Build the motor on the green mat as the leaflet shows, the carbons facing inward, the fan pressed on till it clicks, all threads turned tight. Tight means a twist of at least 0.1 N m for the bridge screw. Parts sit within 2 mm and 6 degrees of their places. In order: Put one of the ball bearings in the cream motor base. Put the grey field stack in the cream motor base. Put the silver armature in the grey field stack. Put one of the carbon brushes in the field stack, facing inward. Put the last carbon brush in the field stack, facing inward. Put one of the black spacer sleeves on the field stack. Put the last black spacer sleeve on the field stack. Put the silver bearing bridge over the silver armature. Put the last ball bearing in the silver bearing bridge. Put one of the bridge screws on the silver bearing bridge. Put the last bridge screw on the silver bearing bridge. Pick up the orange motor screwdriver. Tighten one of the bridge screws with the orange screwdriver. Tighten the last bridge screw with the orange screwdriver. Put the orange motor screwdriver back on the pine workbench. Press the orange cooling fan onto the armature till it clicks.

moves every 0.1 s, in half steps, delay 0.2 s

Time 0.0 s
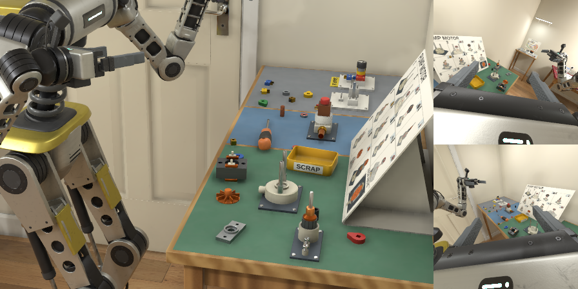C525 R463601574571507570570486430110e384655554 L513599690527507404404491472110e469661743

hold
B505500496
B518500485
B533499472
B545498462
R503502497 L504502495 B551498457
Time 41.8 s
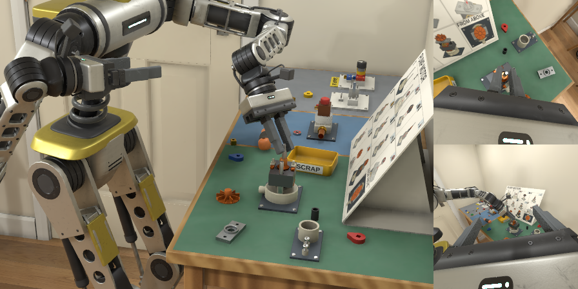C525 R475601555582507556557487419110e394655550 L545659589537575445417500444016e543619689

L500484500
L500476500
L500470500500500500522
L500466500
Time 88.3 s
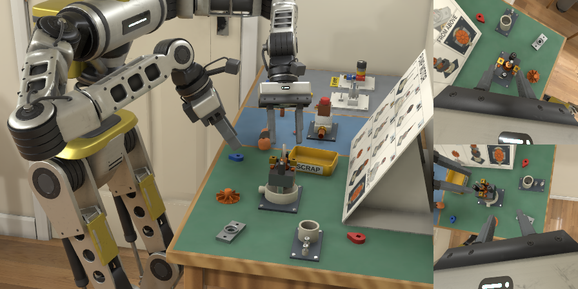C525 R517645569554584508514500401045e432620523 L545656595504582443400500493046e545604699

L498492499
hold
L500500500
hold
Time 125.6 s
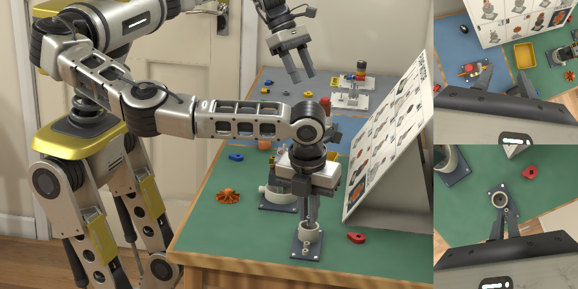C525 R553671540509598518589500455009e477617544 L562645663541584464433500426052e519600752

hold
R500496500 L500494500
R500484500e500484500 L500482500e500482500
R501466498e500468500 L500466500e503464500
R498456499e500462500 L500456500e500462500
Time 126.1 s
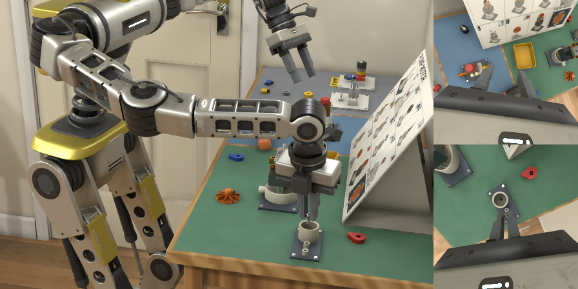C525 R553668540509598518589500455009e477616544 L562642663540584464433500426052e519599752

R500458500e500462500 L500458500e503462500
R500468500e500464500 L500468500e500466500
R500482500e499476502 L500482500e500474500
R500496500
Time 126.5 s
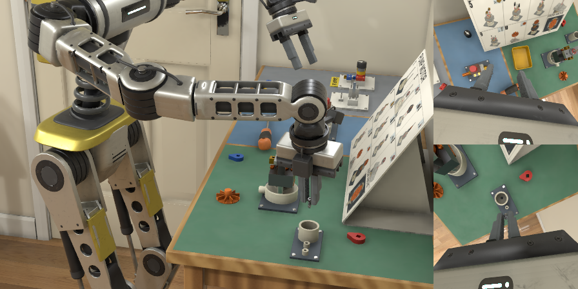C525 R553660540509598518589500455009e477607544 L562634663541584464433500426052e519591752

L500500500
hold
hold
R497496516500496500500
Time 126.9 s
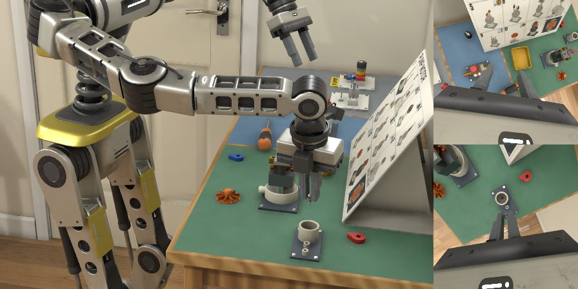C525 R553659540509598518589500455009e477606544 L562633663540584464433500426052e519589752

R495492535500494500500
R491486559500492500500
R487480582500488500500
R486476597500486500500
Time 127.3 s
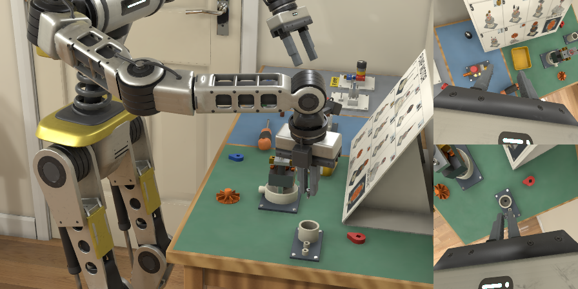C525 R551657550509598518592499460009e475607543 L562633663540584464433500426052e519589752

R486472600502486501500
R485472601502488501500
R487472602500488500500
R485476604500486500500
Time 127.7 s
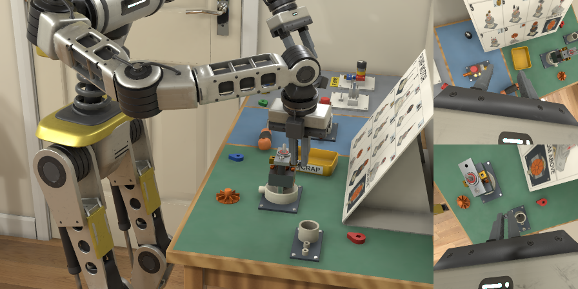C525 R548651572507598519595500469009e475608543 L562633663540584464433500426052e519589752

R485482601502486501500
R488498588502488501500
R492516571500492500500
R494526542500494500500
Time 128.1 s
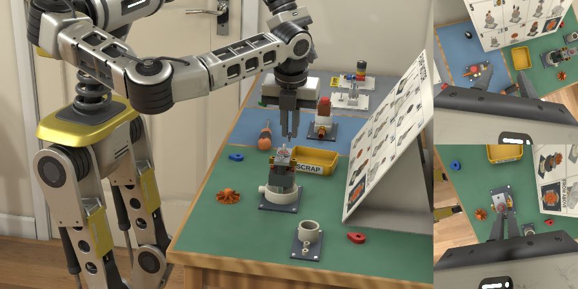C525 R546648591505598520598500478009e480608548 L562633663541584464433500426052e519589752

R497528513
R499520502
hold
R500502500
